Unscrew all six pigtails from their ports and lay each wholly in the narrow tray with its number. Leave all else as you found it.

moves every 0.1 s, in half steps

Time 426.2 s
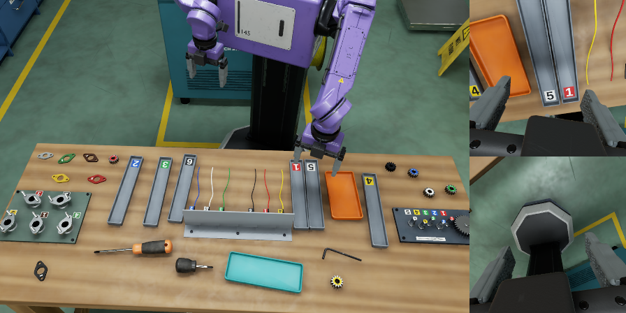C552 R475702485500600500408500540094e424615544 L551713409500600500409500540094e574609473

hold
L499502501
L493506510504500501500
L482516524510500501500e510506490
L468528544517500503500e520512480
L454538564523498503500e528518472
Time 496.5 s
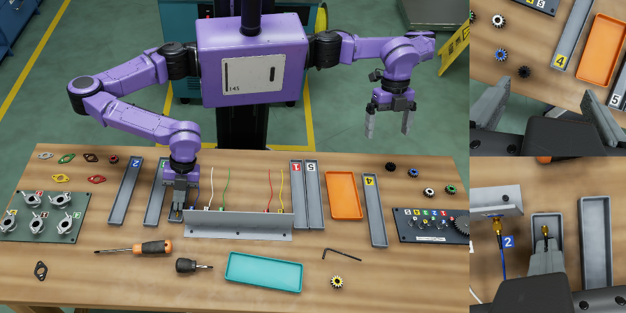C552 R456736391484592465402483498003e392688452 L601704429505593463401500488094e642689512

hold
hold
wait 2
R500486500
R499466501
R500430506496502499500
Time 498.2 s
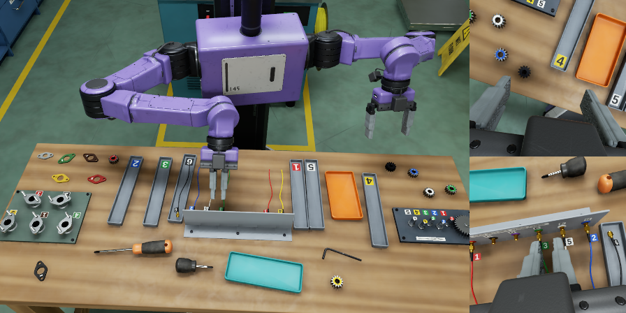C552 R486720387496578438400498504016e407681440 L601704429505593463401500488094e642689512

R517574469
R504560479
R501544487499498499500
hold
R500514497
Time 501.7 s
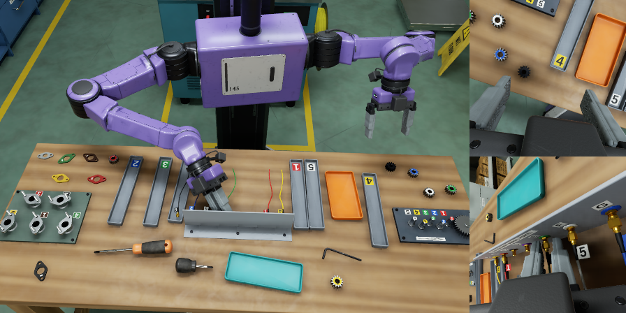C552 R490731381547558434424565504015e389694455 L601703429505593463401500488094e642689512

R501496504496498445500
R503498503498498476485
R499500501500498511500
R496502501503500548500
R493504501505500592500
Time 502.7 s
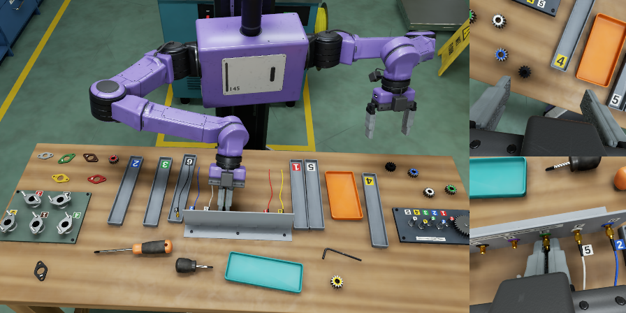C552 R488731382482575437402481505008e412679437 L601704429505593463401500488094e642689512

R490498499508494663500e735424451
R492496497508494646500e715450476
R493496496505496609500e661472494
R496496496503496565510e595490501
R501498496501496518507
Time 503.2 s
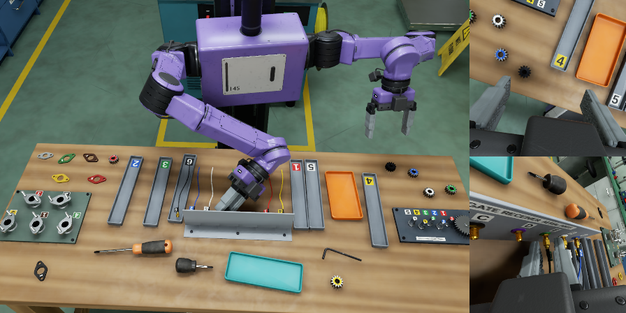C552 R486731382433542439445417503017e450668432 L601704429505593463401500488094e642689512

R504500496500496477500
R508500500498498431500e393520498
R508502500495500391500
R508502500495500360500e288566526
R507500499494500342500
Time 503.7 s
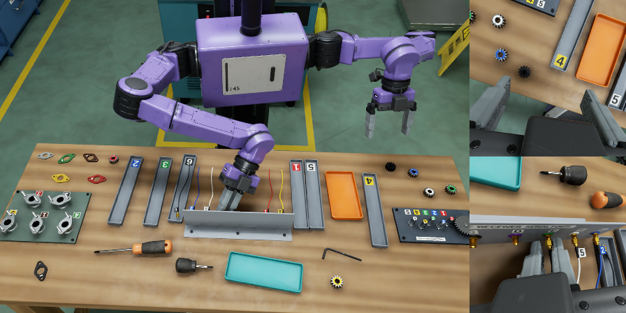C552 R488732382466570438409458503015e431672432 L601704429504593463401500488094e642689512

R507496499492500335500e268608589
R507492499491500333500
R508490497491500336500
R507488499491500347500
R506490500492498377500
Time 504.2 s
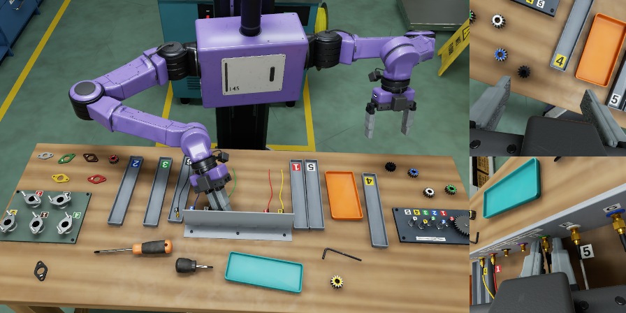C552 R490731381542562434420559504015e393691451 L601703429505593463401500488094e642689512

R504492504495498411500
R504496504497498446500
R503498503498498476485
R499500501500498508500
R496502501502498547500
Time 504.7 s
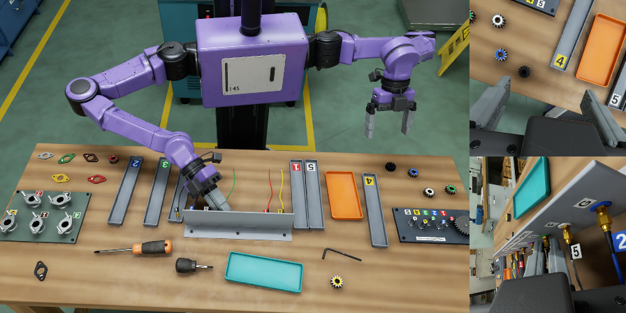C552 R490731382558548434438578502009e386697460 L601704429505593463401500488094e642689512

R493504501505500589500e555460428
R490504501505500623500
R490504501505498646500
R490502501505496657500
R490500501506494661500e702398390
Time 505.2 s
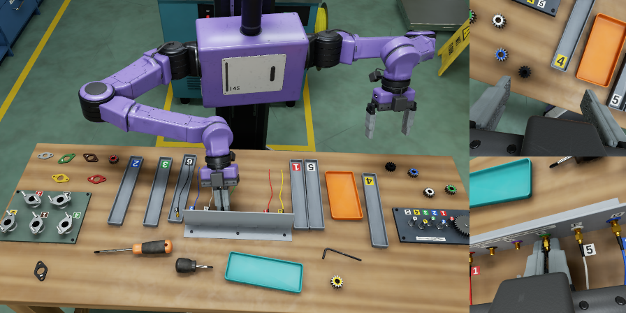C552 R489731382501577436400506505009e403684442 L602704429505593463401500487094e642689512

R490498501506494661500e720406417
R489498500506494658500e726424445
R490494499505496643500e708444472
R494494497505496606500e657468489
R497496497503496568500
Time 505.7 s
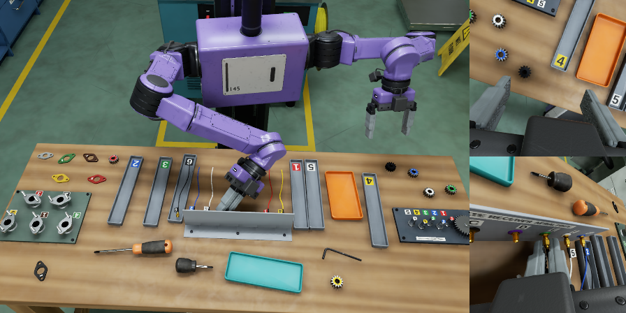C552 R486731383438549439436423503008e443669431 L601704429505593463401500488094e642689512

hold
hold
R503500497
hold
hold
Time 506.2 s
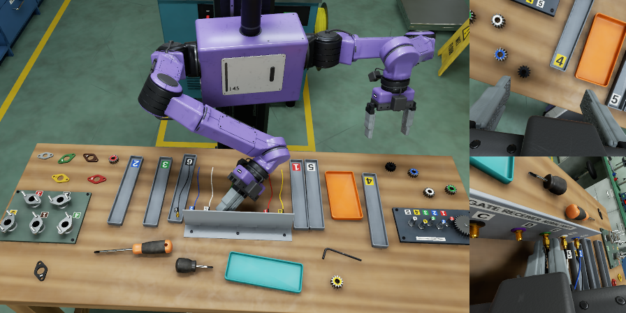C552 R486731383434543438444417502008e449669431 L601703429505593463401500488094e642689512

hold
R503500497500498489510
R506500497498498470507
R508502497498500434500e400522499
R511502497497500398500e346542508
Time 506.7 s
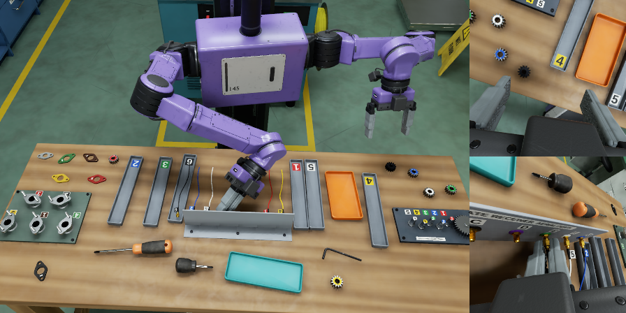C552 R487731382444555438429430502015e444669431 L601703429505593463401500488094e642689512

R513504499495500368500e302566526
R507498499494502350500e280584555
R507496499492502340500
R506492497491502339500
R508490497489500340500
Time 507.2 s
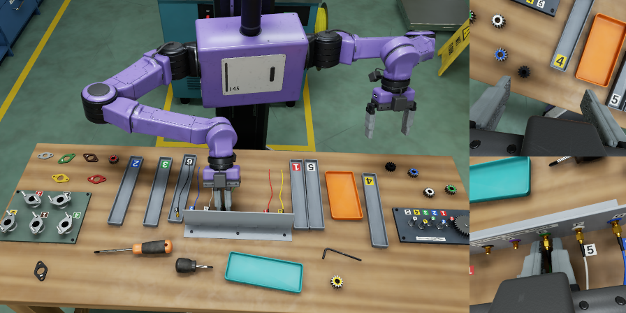C552 R489732382513576436402520505015e406684440 L601704429505593463401500488094e642689512

R507488499491500347500
R507488501492498374500
R506490503493498405500
R504496504496496439500
R503498503497498469485
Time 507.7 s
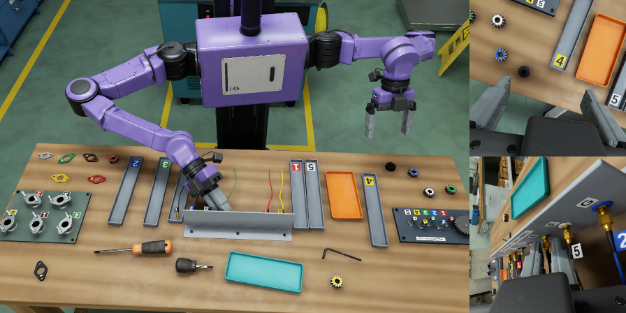C552 R490731382558547433439579502015e386696460 L601704429505593463401500488094e642689512

R499500501501498504500e500504500
R496502501503500540500
R493504501503500582500
R490504501505500617500
R490504501505498643500e627418375
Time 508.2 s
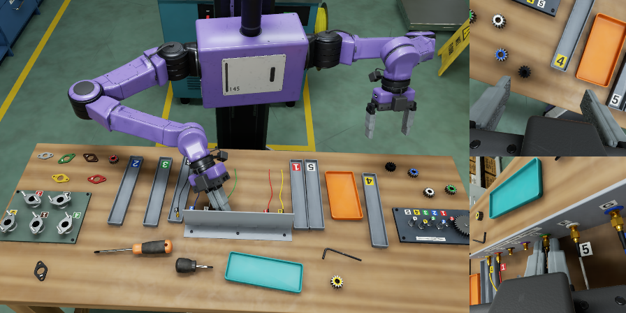C552 R490731382534567435413549505008e391693453 L601704429505593463401500487094e642689512

R489502500506496658500e665406371
R489500500506494664500e699400385
R489498500506494667500e722404410
R490496499506494664500e730416441
R490496499506494656500e725436469
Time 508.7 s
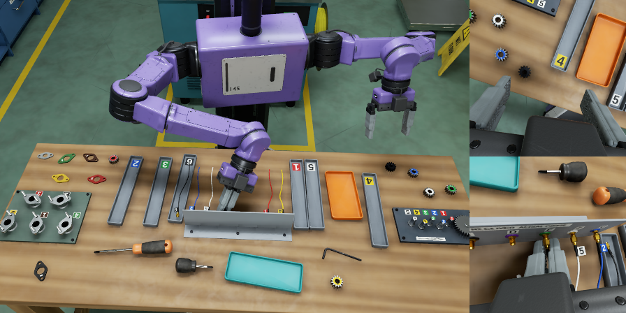C552 R487731383455565438416446504008e427674432 L601704429505593463401500488094e642689512

R494494497505494620500e677462489
R496496496503496579510
R500498497503496531507
R503500497500498492500
R506500500498498442500e412518498
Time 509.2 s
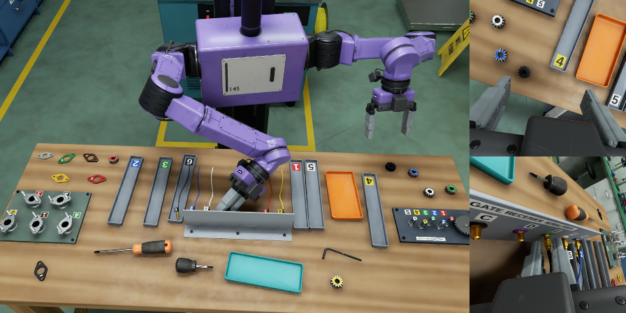C552 R487731382435544438442418502015e449669431 L601704429505593463401500488094e642689512

R508502500497498401500
R508502500497500367500e299562521
R507498499494500347500
R508496497492502337500e273600579
R508492497491502333500e281608613
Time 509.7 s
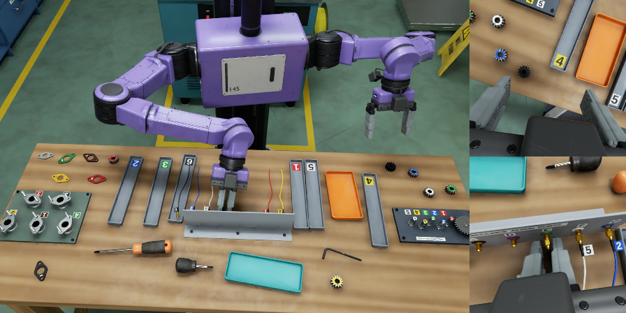C552 R489732382493577437400494504015e416680435 L601704429505593463401500488094e642689512

R508490497491500336500e308610634
R507488499489500340500
R506488500491498367500
R504490501493498400500
R504494504495496436500
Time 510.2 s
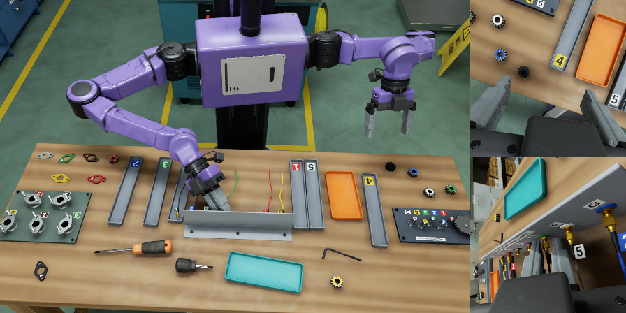C552 R490731382554551433434575503015e388697458 L601703429505593463401500488094e642689512

R503498503498498465485
R500500503500498500500
R496502501502500535500
R493504501503500576500
R490504501505500615500
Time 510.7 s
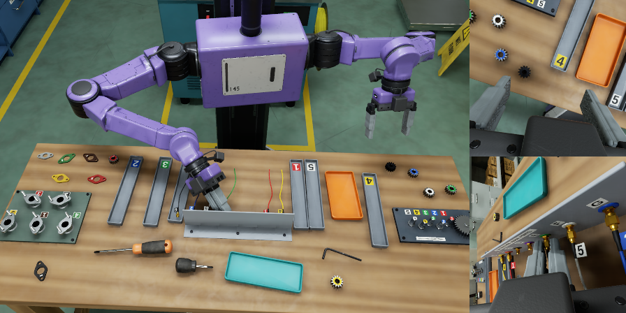C552 R490731382547558434424565503009e388696458 L601704429505593463401500488094e642689512

R490504501506498641500e621424375
R490502501505496657500e661408369
R490500501506494664500e697404380
R490498501506494667500e720402406
R489494500506494664500e729412437
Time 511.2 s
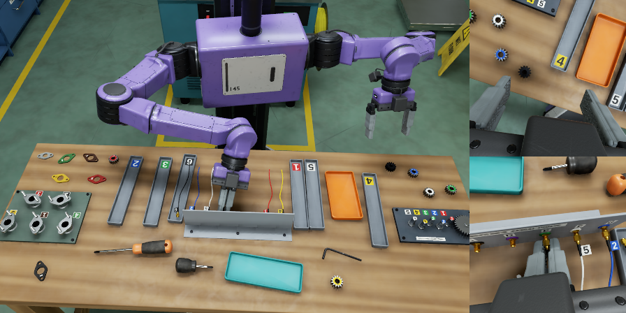C552 R488732383472573438406467505008e417679435 L601704429505593463401500488094e642689512

R490494499505494657500e726432465
R494492497503494624500e681456488
R497494497503496585510e626472501
R501496496502496530507
R506498497500496483500
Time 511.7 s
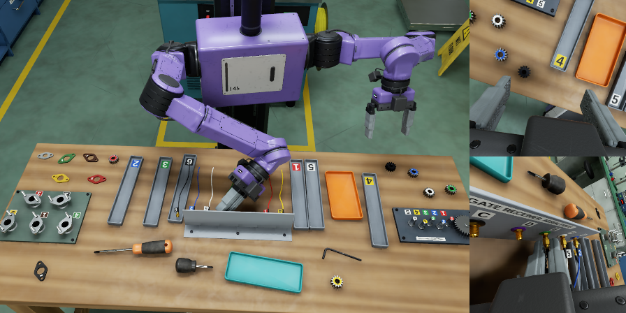C552 R486731383433542439445417502008e450669431 L601703429505593463401500488094e642689512

R508502497498496431500 L500500500
R511502497495498388500e333540509
R513502499495500357500e291566529
R510498499494502342500e273592556
R508496497494502336500e274604589
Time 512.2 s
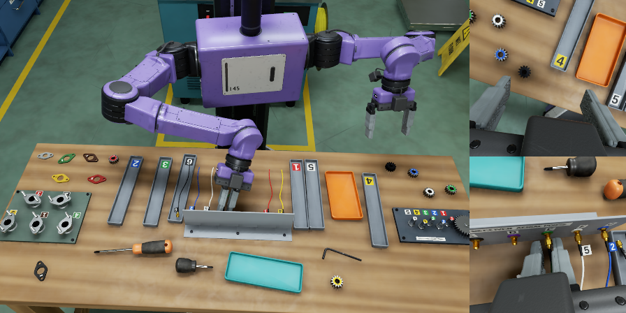C552 R488732383482576438402479503015e422676434 L601704429505593463401500488094e642689512

R507492496491500336500e293608618
R507490496491500339500e320604637
R507488499489500346500 L500500500
R504488501492500377500
R503492503494498415500
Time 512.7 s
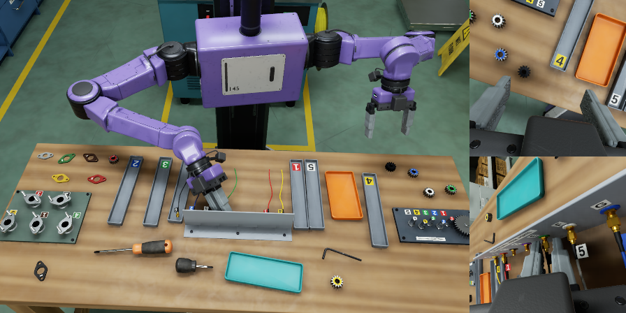C552 R490731382550555434428570504015e389695455 L601703429505593463401500488094e642689512

R504496504496496451500
hold
hold
hold
R499500501
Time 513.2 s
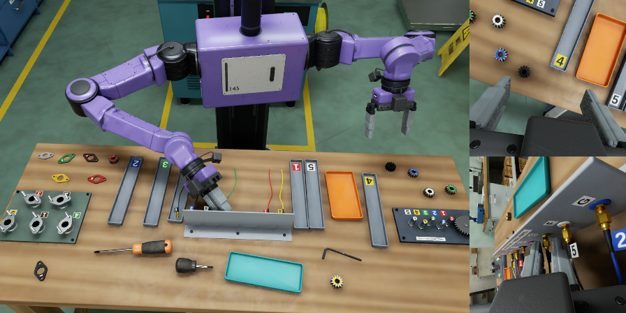C552 R490731382559546434440580502015e386698461 L601704429505593463401500488094e642689512

hold
hold
hold
R497500500502502521486
R494502500502502547500
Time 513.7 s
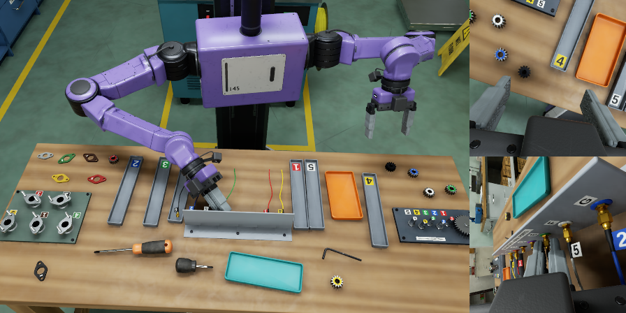C552 R490731382557549434436577502009e386697461 L601704429505593463401500488094e642689512

R493504499505502586500
R490504499505500620500
R489502500505498646500e635418372
R489502500506496658500e672406372
R489500500505494663500e702402390
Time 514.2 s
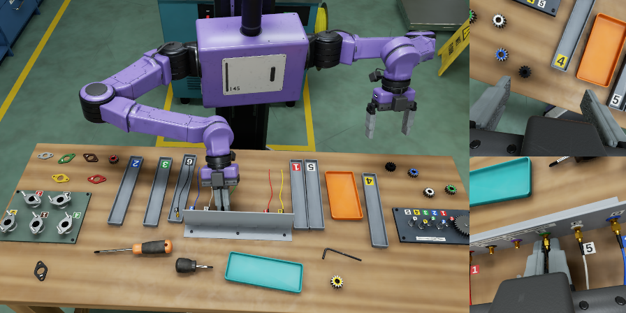C552 R489732383501577436400505505009e403685442 L602704429505593463401500487094e642689512

R490498499506494664500e722406416
R490496499505494660500e729420445
R492492497505494648500e719440472
R494492497505494615500e668462492
R499494496503496574510e607484500
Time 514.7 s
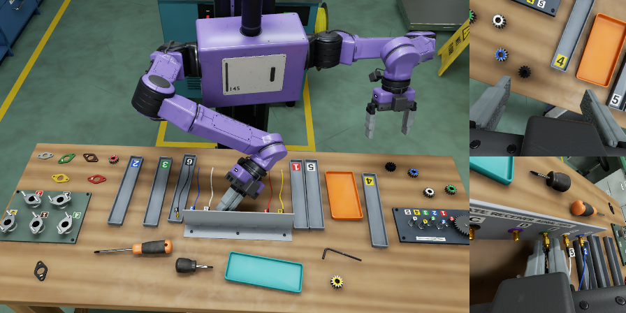C552 R486731383439550439435424503008e444669431 L601704429505593463401500488094e642689512

R501496496502496527507
R506500497500496486500
R506504500500498438500e407520498
R508504500497498395500e344538506
R508502500494500364500e296564523
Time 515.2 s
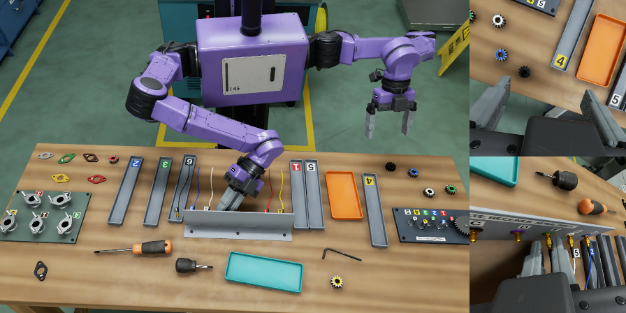C552 R488732383450561438422438502015e440671431 L602704429504593463401500488094e642689512

R508498497492500346500
R508496497492502337500e275604582
R508492497492502335500
R508490497492500335500
R507488499491500342500
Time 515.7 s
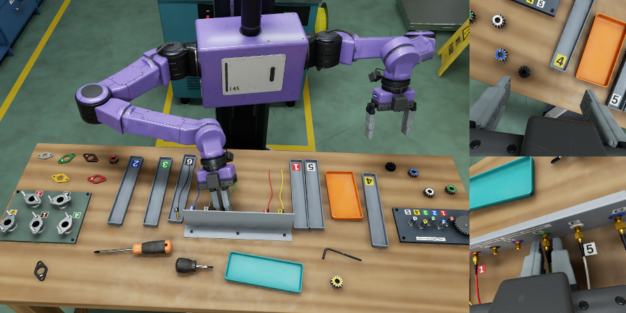C552 R490732382527572436408539505015e400688445 L601704429505593463401500488094e642689512

R506488500491498370500
R506490503493498402500
R504494504496496439500
R503498503497498469485
R499498501499498504500
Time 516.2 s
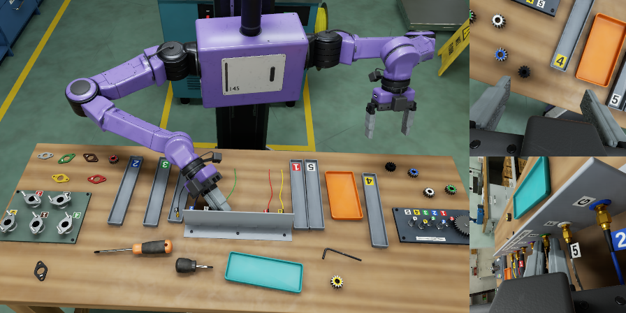C552 R490731382559546434440580502009e386698461 L601704429505593463401500488094e642689512

R496502501502500538500
R493504501505500581500e545466435 Le499500499
R490504501505500617500
R490504501506498644500
R490502501506496658500e664408369
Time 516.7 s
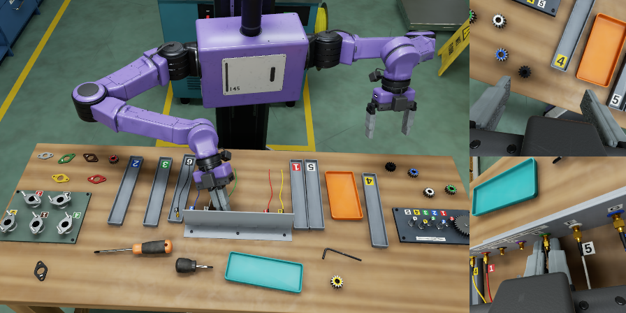C552 R489731382520574435405530505009e396690448 L602704429505593463401500487094e642689512

R490500501506494664500e698402383
R490498501506494667500e720404409
R489496500506494664500e729416440
R490494499505494654500e723432468
R494492497506496622500e677456489
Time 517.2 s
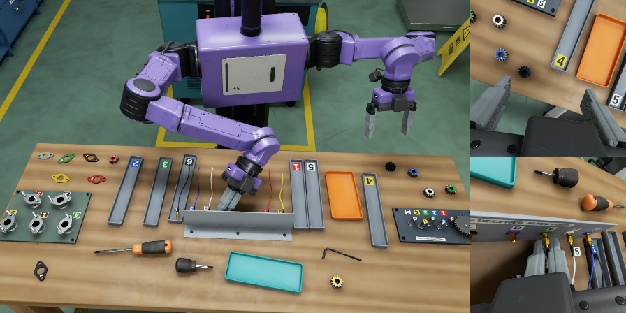C552 R487731383444555438428431504008e436672431 L602704429505593463401500488094e642689512

R497494497505496581510e622472502
R501496496502496533507
R504498499500496492500
R506500500498498442500
R508502500497498401500e352532505
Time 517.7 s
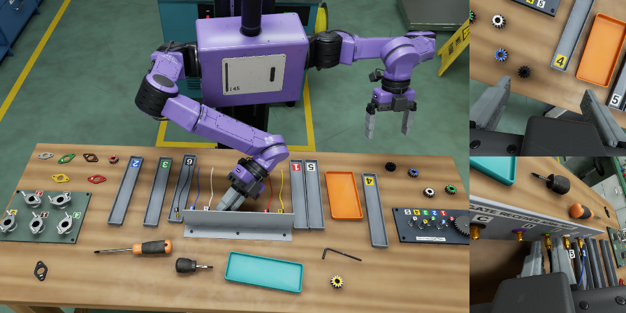C552 R487731383440551438434425502015e447669431 L601704429505593463401500488094e642689512

R508504500495500366500
R507500499494500347500e273584548
R508498497492502337500
R508492497492502335500
R508490497492500335500e308610634
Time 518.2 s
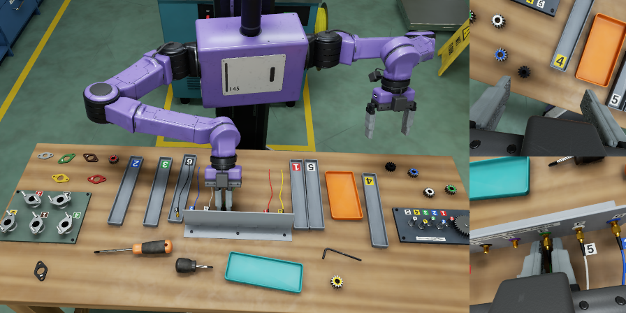C552 R489732382501577437400505504015e408683439 L601704429505593463401500488094e642689512

R507488499491500342500
R506488500491498367500
R503490503493498400500
R504494504495496436500
R503498503498498465485
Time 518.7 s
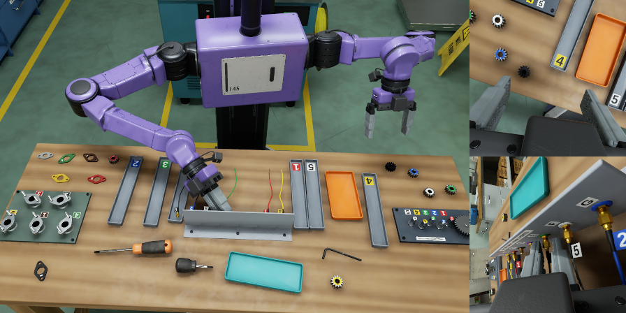C552 R490731382558548434438579502011e386697460 L601704429505593463401500488094e642689512

R500500503500498500500
R496502501502500533500
R494504500503500576500
R493504501505500615500e582440401
R490504501506498641500
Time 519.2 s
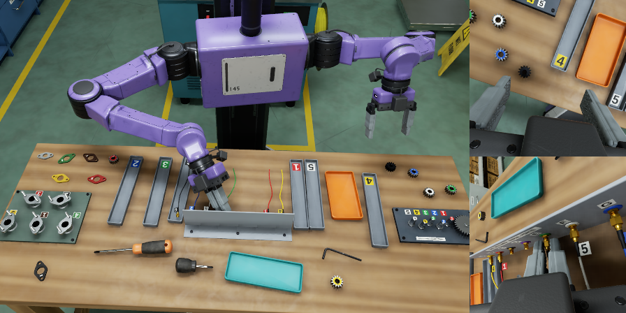C552 R490731382536567435414551505009e390693454 L601704429505593463401500487094e642689512

R490502501506496656500e659410371
R490502501505494660500e688404385
R490500501505494663500e713406407
R489498500506494658500e722418435
R490496499506494650500e716434464
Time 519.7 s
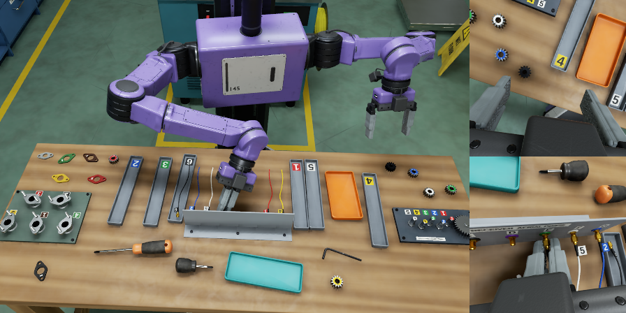C552 R487731383459567438413450504009e426675433 L602704429505593463401500488094e642689512

R493496499505496617500e672458485
R496496499503496579500
R499498499502498544500
hold
R501500499
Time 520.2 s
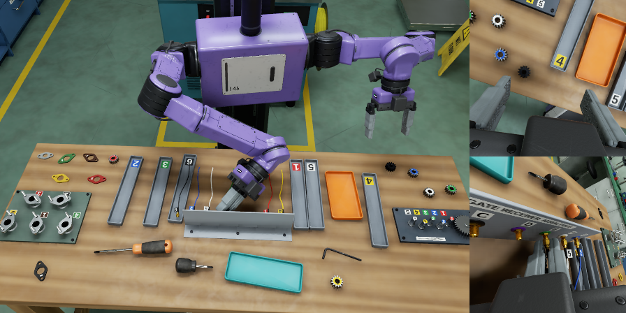C552 R486731383434543438444417502008e449669431 L601704429505593463401500488094e642689512

hold
hold
hold
R503500497500498486510
R506502497500498469507
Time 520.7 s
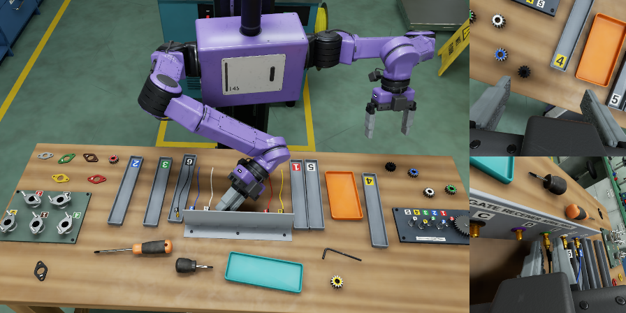C552 R487731383435544438442419502018e449669431 L601704429505593463401500488094e642689512

R507502499498498434500e397526499
R506502500497500398500
R506502500495502368500e301566528
R506500500494502350500
R508496497494502342500e280600586
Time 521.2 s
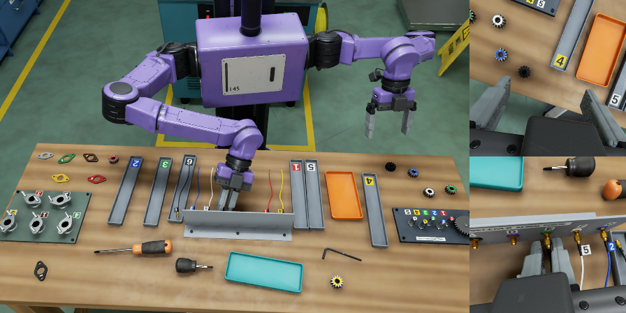C552 R488732383481576437403478504015e422677433 L601704429505593463401500488094e642689512

R508492497491500339500e297606614
R508490497491500339500e320606634
R507488499491500347500
R506490500492498374500
R503492503494498407500
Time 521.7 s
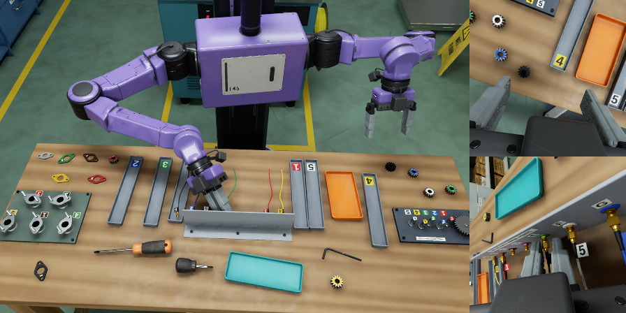C552 R490731382550556434427569504015e389695455 L601703429505593463401500488094e642689512

R504496504496496442500
R503498503497498469486
R501500501499498504500
R496502501502500538500
R493504501503500582500
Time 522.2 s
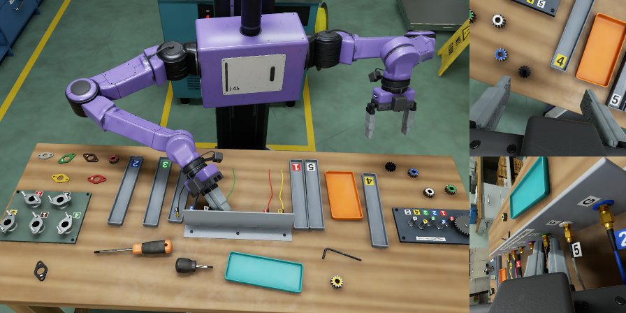C552 R490731382554552434433574503008e386697460 L601704429505593463401500488094e642689512

R490504501505500617500
R490504501506498644500e627422372
R490502501506496658500e666406369
R489500500506494664500e698404383
R489498500506494667500e720404409
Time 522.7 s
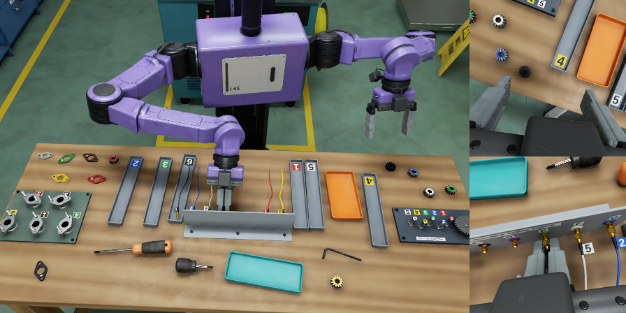C552 R488731383487576437401487505008e410682438 L602704429505593463401500487094e642689512

R490498499508494663500e729416440
R490496499508494654500e723434468
R493494496505496620500e677458489
R496496496503496579510e622474502
R499498496502496533507
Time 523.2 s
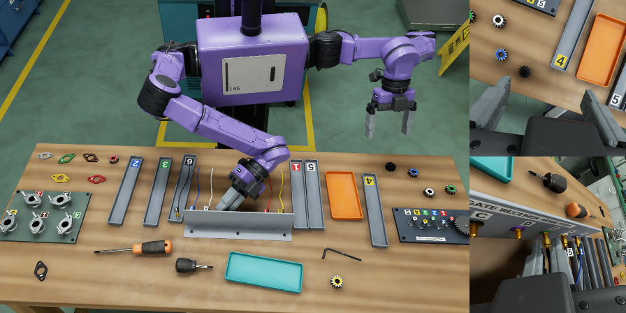C552 R486731383434543439444417503018e448669431 L601704429505593463401500488094e642689512

R504500496500496492500
R506502500500498443500
R508502500497498401500e352532505
R508502500495500366500e299558521
R507500499494500347500
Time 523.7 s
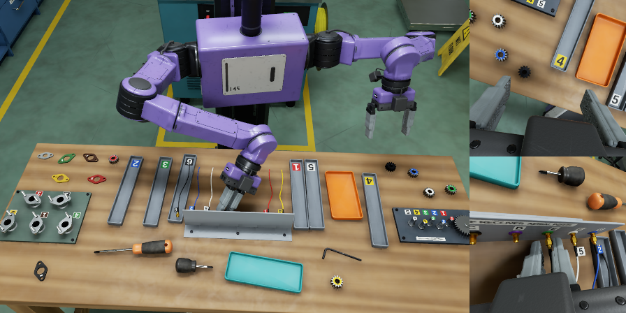C552 R488732383462568438412453503015e433672432 L601704429504593463401500488094e642689512

R508496497492502337500e271602577
R508492497492500335500e284614610
R508490497491500336500
R507488499489500340500
R504488501491500367500
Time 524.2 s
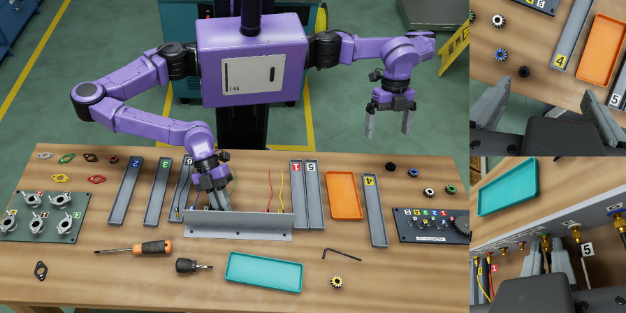C552 R490732382539565434416555504015e394691450 L601703429505593463401500488094e642689512

R504492504494498398500
R504494504495496436500
R503498503498498465485
R500500500500498500500
R496502501502500535500
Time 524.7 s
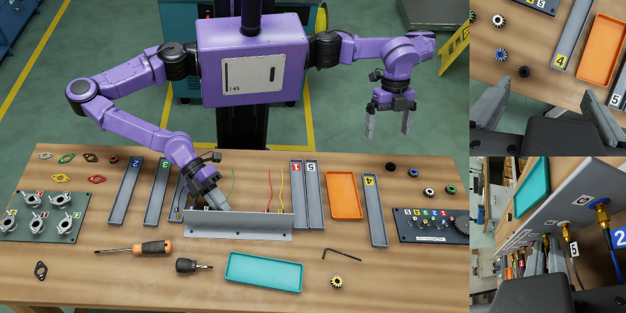C552 R490731382558547434439579502009e385697461 L601704429505593463401500488094e642689512

R494504500502500578500
R492504500505500615500e582444401
R490504499506498641500
R490502499506496656500
R489502497506494661500e695400383
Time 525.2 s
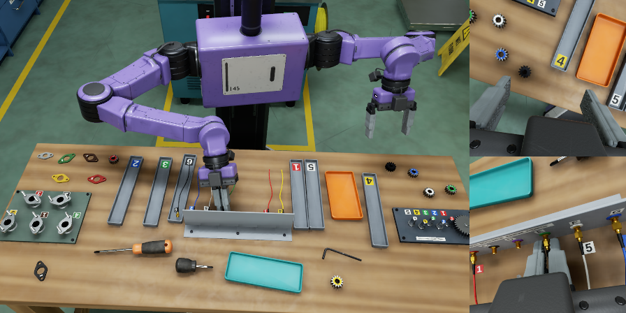C552 R489731383505577436401512506009e401686443 L602704429505593463401500487094e642689512

R489500497505494660500e709406409
R490498496505494640500e692428440
R492496497503496613500e661448465
R496498496502496578500
R496498496502496547512
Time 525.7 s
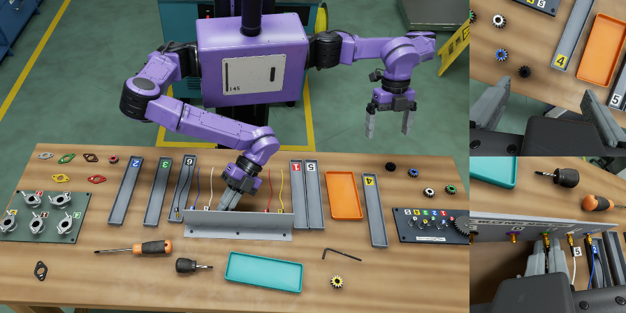C552 R487731383448559438423436504008e436672431 L601704429505593463401500488094e642689512

R499500496502496524500
hold
hold
hold
R501500501
R500500503
